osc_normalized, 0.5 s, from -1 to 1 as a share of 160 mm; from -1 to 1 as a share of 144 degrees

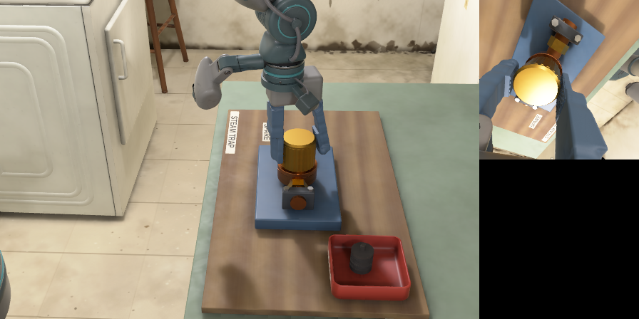R 606 245 96, 0 0 -100, -95 -30 0, 62. Base. Camera 643 -634 691, -10 82 -57, 99 11 -2

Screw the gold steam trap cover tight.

[0.061, 0.170, -0.003, -0.004, 0.001, -0.418, -0.16, 0.000, 0.000, 0.000]
